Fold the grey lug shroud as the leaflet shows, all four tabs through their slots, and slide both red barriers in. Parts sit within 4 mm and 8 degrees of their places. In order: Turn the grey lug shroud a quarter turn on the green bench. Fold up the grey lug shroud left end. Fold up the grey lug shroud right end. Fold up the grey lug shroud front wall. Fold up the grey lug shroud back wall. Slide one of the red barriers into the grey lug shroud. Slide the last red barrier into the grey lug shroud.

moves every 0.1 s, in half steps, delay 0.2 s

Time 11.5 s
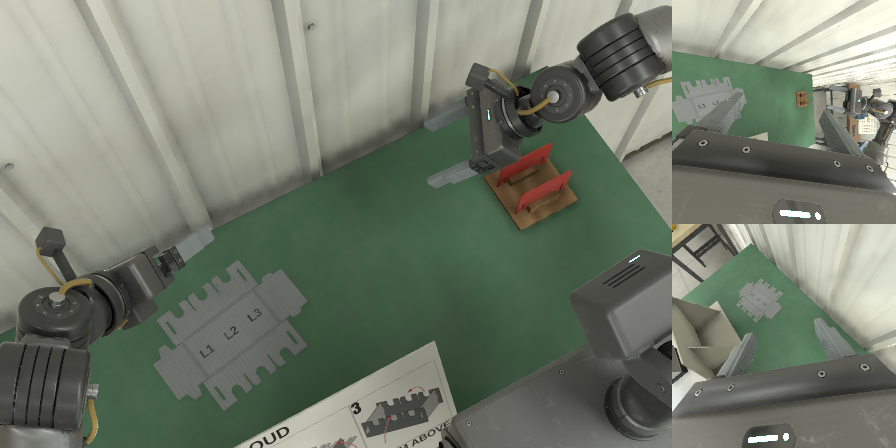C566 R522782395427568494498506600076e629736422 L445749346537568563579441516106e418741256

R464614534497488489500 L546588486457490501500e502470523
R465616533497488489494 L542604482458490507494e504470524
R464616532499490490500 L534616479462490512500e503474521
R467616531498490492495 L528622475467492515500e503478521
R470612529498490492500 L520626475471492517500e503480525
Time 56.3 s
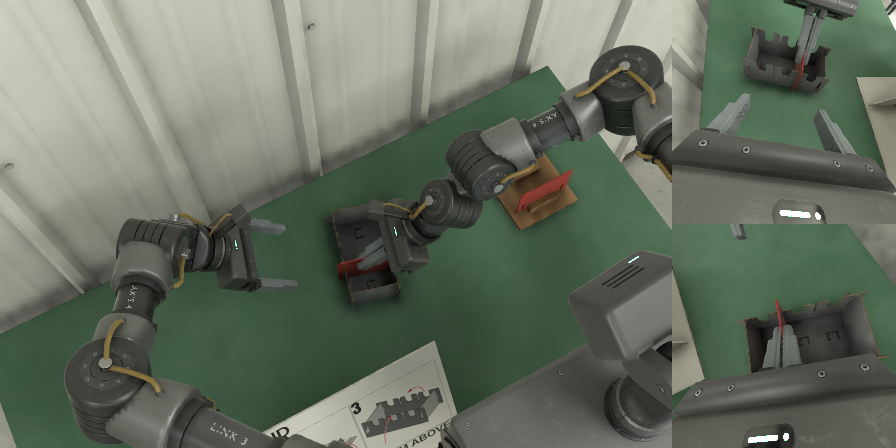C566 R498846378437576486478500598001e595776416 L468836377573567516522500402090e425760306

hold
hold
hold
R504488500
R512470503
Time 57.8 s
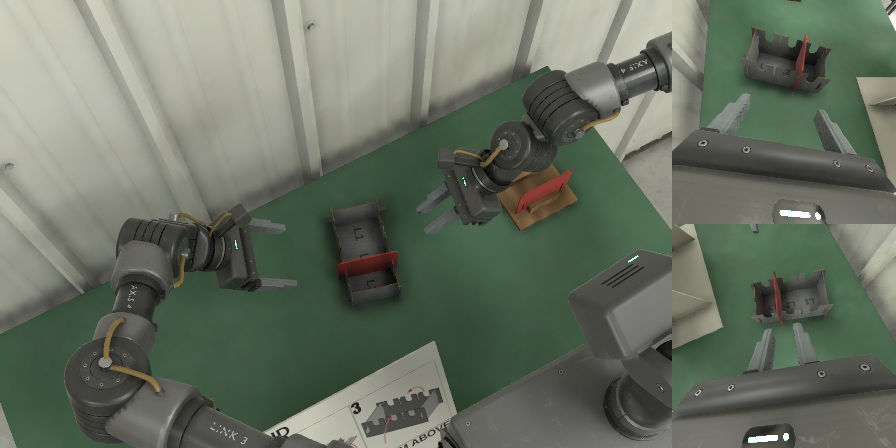C566 R527824389438576481470500595027e626758424 L468836377573567516522500402090e425760306

R619488551500488500500e626480472
R618494553500488500500
R616500551498488499503
R616506551498488499500
R613514549500490500500
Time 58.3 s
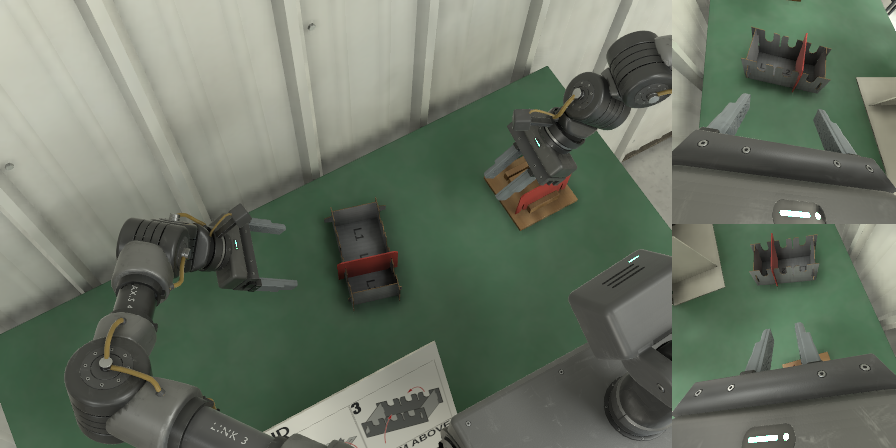C566 R557820403440576475460500592035e662753417 L469836377573567516522500402090e425760306

R608522546500490500500
R592526538501492498500
R569524529501492498500
R541516518
hold
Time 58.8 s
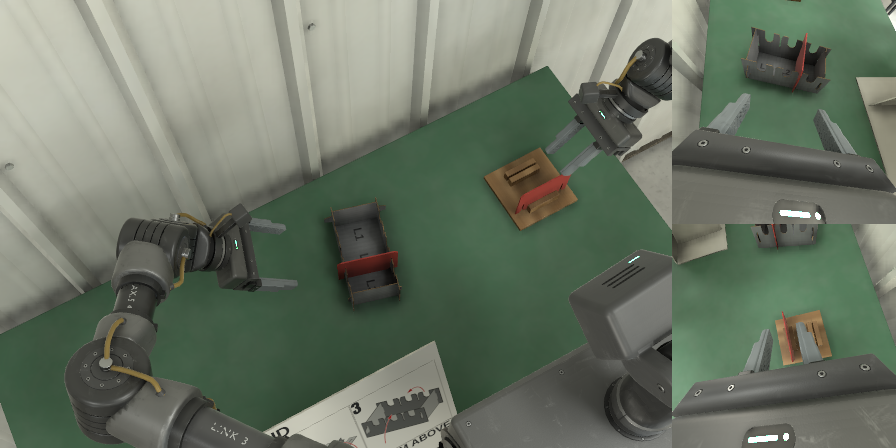C566 R582824414443576470453500588034e678754409 L469836377573567516522500402090e425760306

hold
hold
hold
R500500500
hold
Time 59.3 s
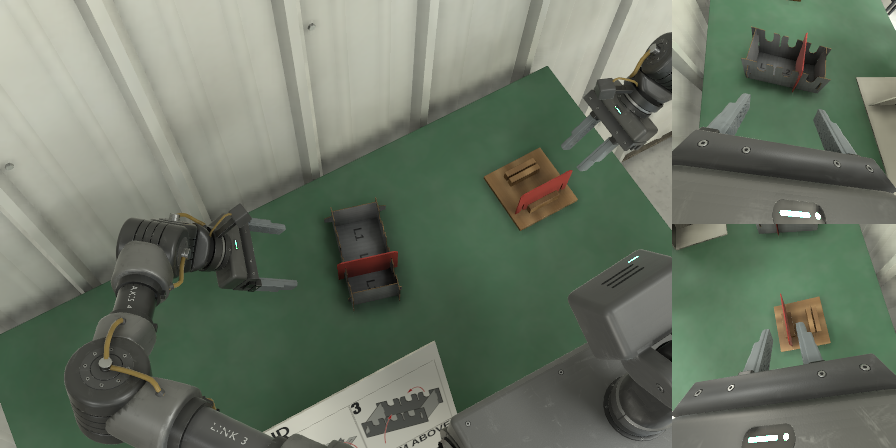C566 R586826415443576469452500588034e679755408 L468836377573567516522500402090e425760306

hold
R487516494e489500510
R475532487498500499500
R465548481
R462554481500500500493
R465556481500500500500
R471554482500500500488
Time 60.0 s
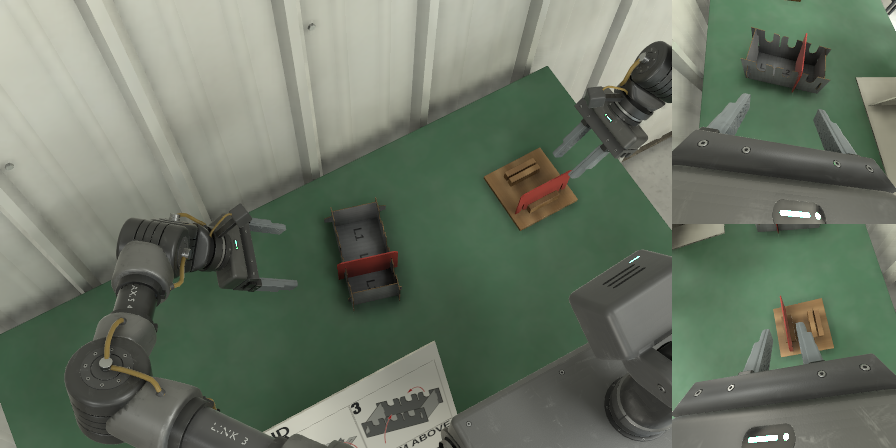C566 R581832413444577469452501588034e674757411 L468836377573567516522500402090e425760306

R476548485
R480540487
R487524494
hold
R500502500
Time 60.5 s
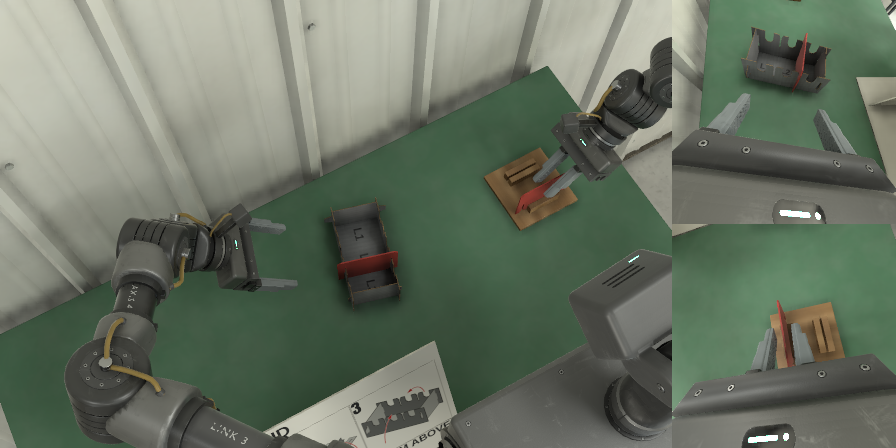C566 R575843410444577468452501588022e669763414 L469836377573567516522500402090e425760306

hold
R501500498500500500478
hold
hold
hold
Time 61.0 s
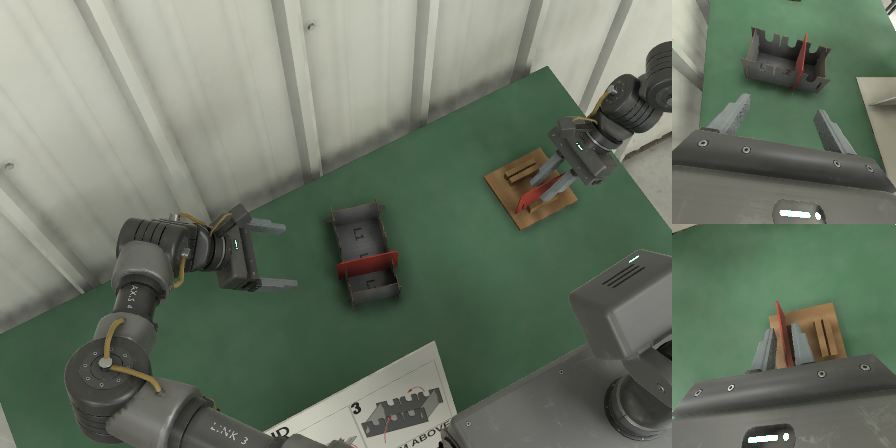C566 R575844409444577469452501588022e668764414 L469836377573567516522500402090e425760306

hold
hold
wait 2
R500478500
R500454500
R494422499
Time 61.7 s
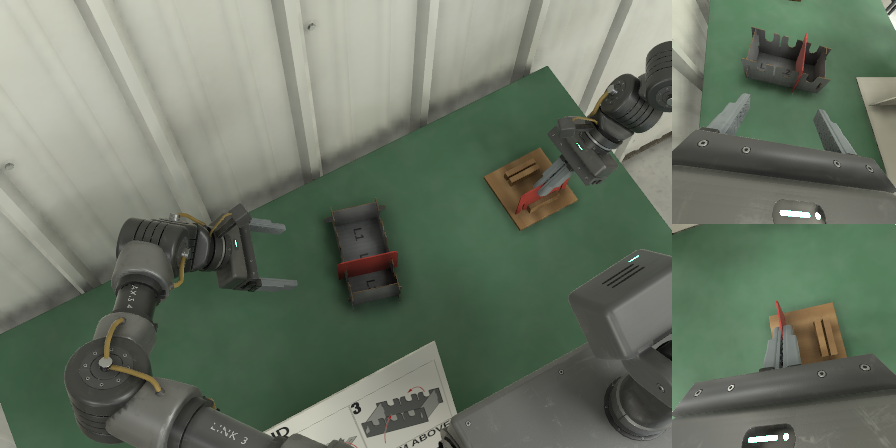C566 R575844409444577469452501588001e668763414 L468836377573567516522500402090e425760306

R483408494500502500500e503452502
R446414488500504500500
R414440479500508500500
R388464472500510500500
R379476471500512500500
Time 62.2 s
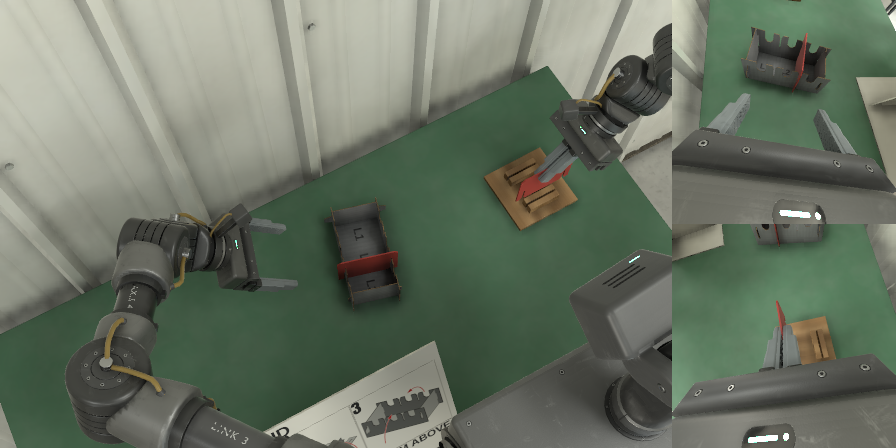C566 R569827408443577470453500588001e665755416 L469836377573567516522500402090e425760306

R377484470500514500500
R379486471500514500500e388498529 Le500502500
R380490470500514500500e383496521
R380490470502512501500e379496516
R377494470502512501500e374502509
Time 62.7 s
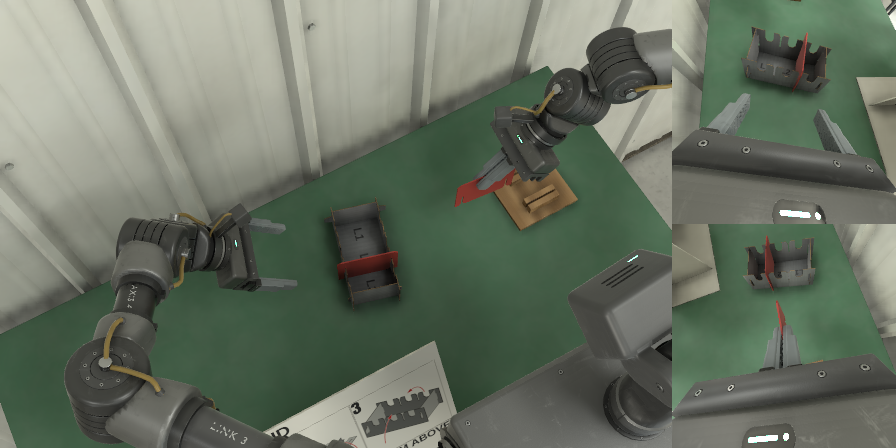C566 R541822401441577476463501593001e640755423 L469836377573567516522500402090e425760306

R379496471502514501500e375504500
R379502471500514500500e379504493
R381506471499512502500
R388512472502512501500
R400520475502510501500
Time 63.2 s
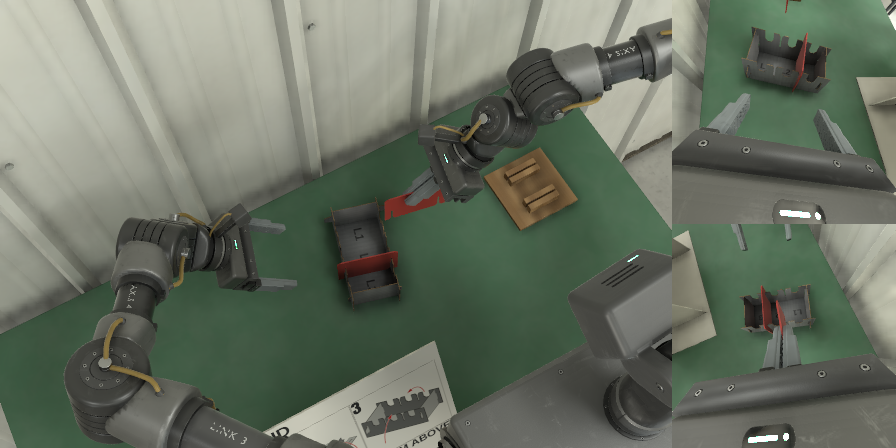C566 R512821394439577482473500596001e610756423 L468836377573567516522500402090e425761306

R437532484502508501500
R471538494
R497528501
hold
hold
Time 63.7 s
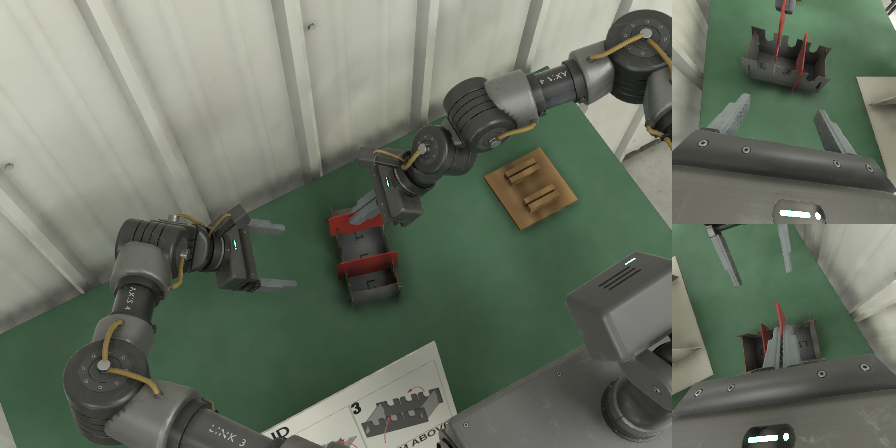C566 R495827390438577486478500598001e596760419 L468836377573567516522500402090e425761306

R500500500
hold
hold
hold
hold
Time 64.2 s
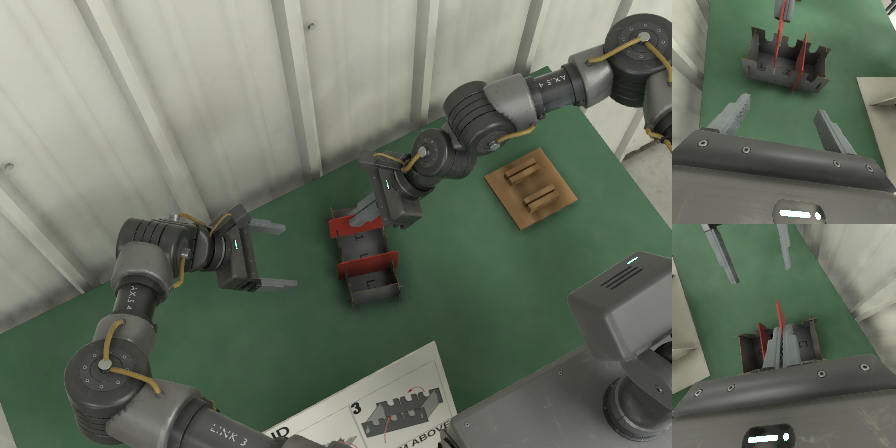C566 R495828390437577486478500598001e596761419 L468836377573567516522500402090e425761306

hold
R500508500
R502518501500498500500
R502528501
R502530501
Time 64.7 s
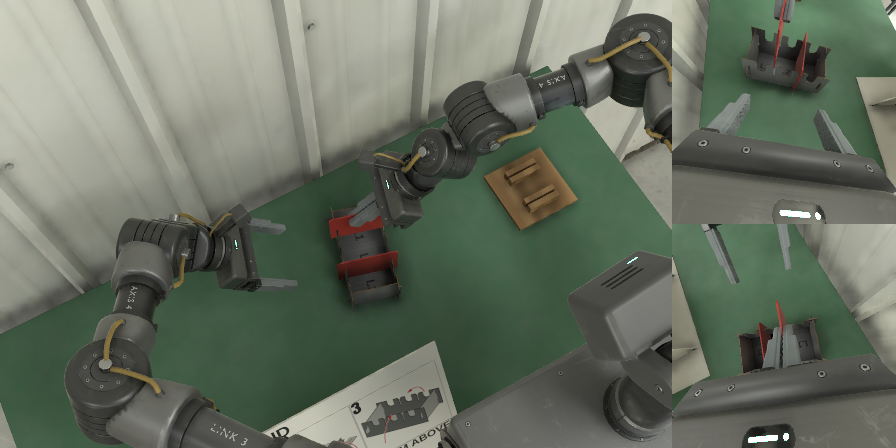C566 R495829390437577486478500598001e596762419 L468836377573567516522500402090e425761306

R500534500
R501540498
R500548500
R500552500
R500546500
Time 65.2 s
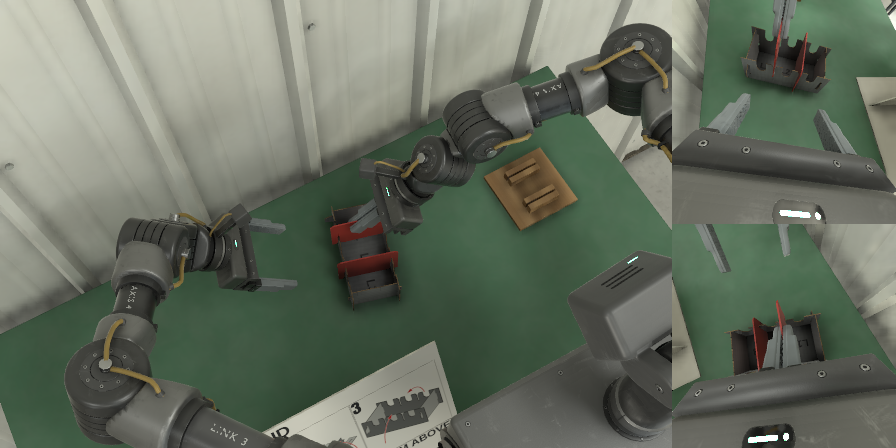C566 R495837390437577486478500597001e596769418 L468836377573567516522500402090e425761306

R500536500
R500520500
hold
hold
hold
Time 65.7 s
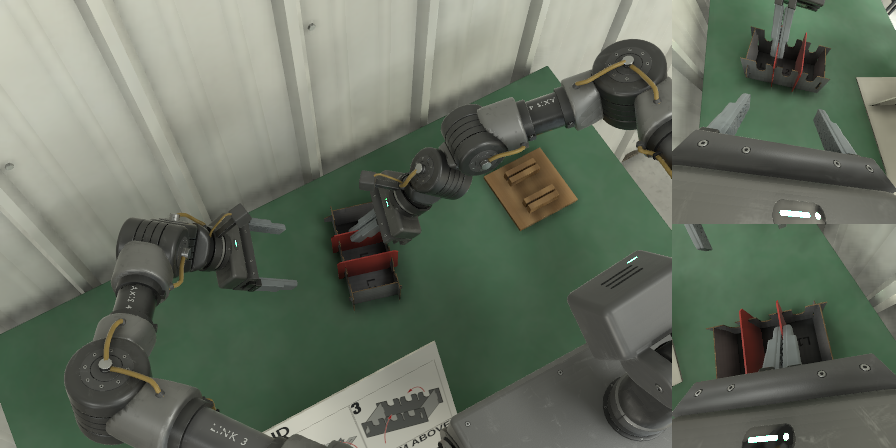C566 R495846390437576486478500597001e596774417 L468836377573567516522500402090e424761306

hold
R502504501498500499523
hold
hold
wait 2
R501498498
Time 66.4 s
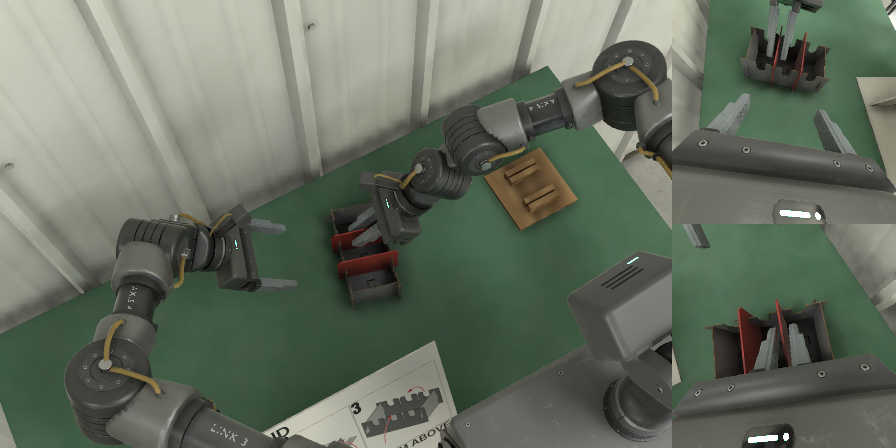C566 R495846390438577485477500597024e596774417 L468836377573567516522500402090e425761306

R506488499
R512468503
R533450507501500503506
R560440507500500504500e567458525
R588452506497500508518
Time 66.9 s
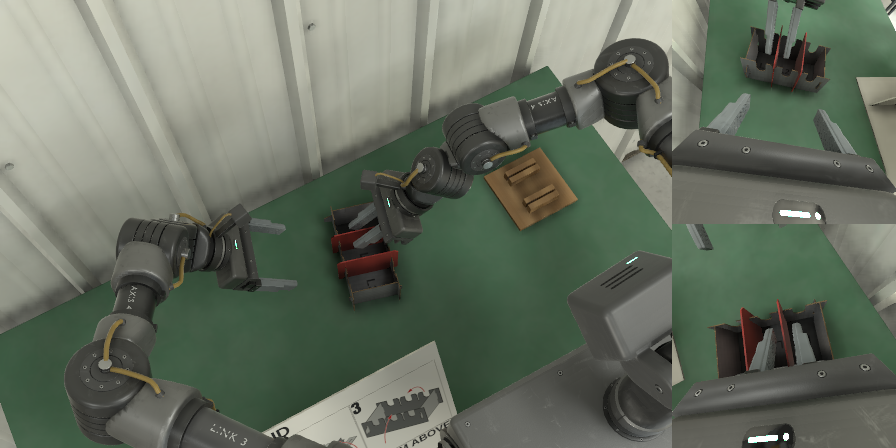C566 R497843391437577485478500597024e599771419 L468836377573567516522500402090e425761306

R608474504497500512500
R617496502496500514512
R612504502496500514500
R592504501495500511504
R567504499497500508500
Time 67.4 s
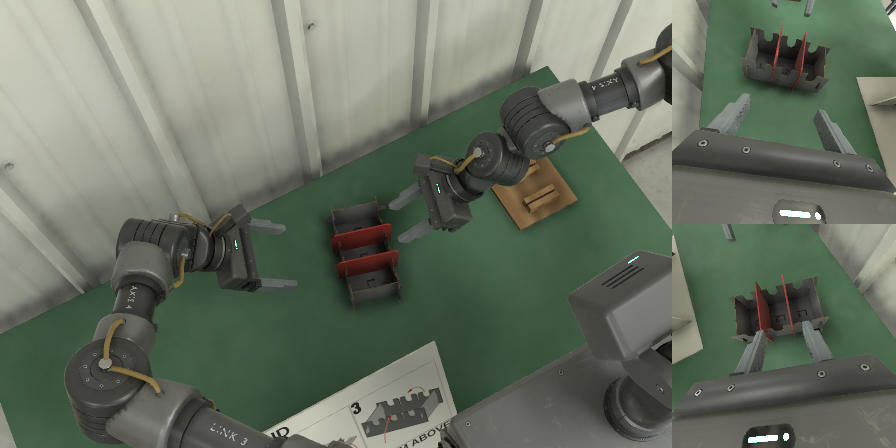C566 R516835392432572485478500598056e621769423 L468836377573567516522500402090e425760306

R540502499
R517500499499498502500
hold
hold
hold
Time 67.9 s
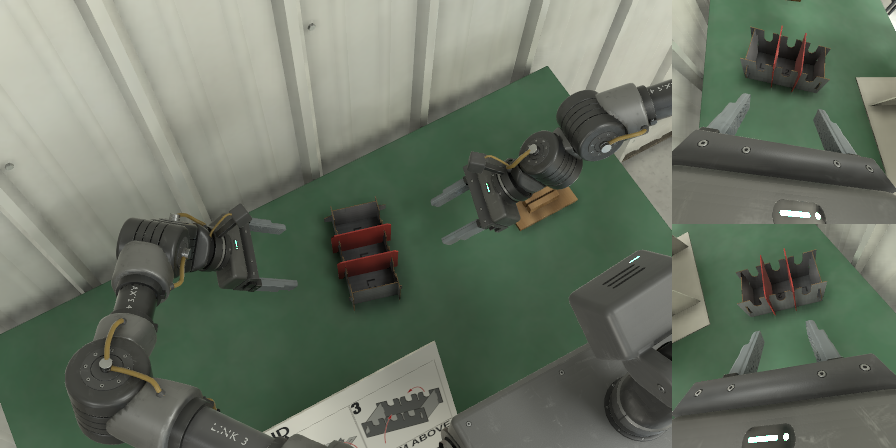C566 R531836392428567483478500597060e639773421 L468836377573567516522500402090e425760306

R500500500
hold
hold
hold
hold
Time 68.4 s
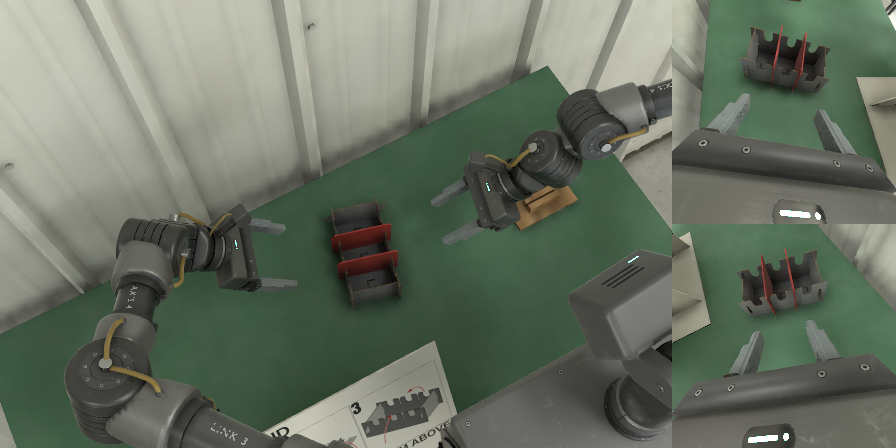C566 R531836392428567483477500597060e639773421 L468836377573567516522500402090e425760306

hold
hold
hold
hold
hold
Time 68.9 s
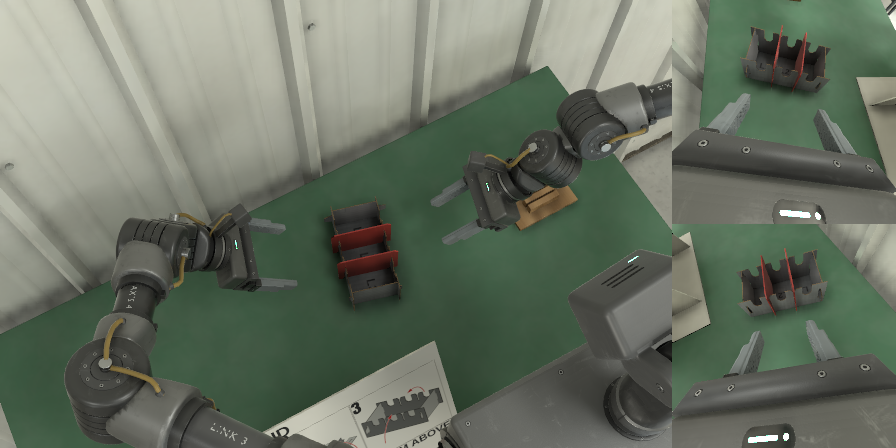C566 R531836392428567483477501597060e639773421 L468836377573567516522500402090e425760306

done
